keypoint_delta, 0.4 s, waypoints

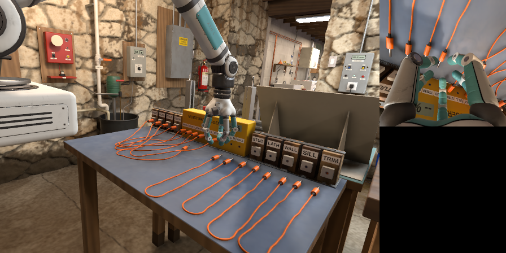R 114 237 780, -1 100 0, -31 0 95, 44, tips 0 -30 146, 28 -10 147, 18 24 147, -18 24 147, -28 -9 147. Base. Camera 1074, 1 24 97, 100 -6 0

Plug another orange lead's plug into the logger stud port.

R475560478502500500503501501t500500500i500499500m500501500r500501500l500499499 B500500500
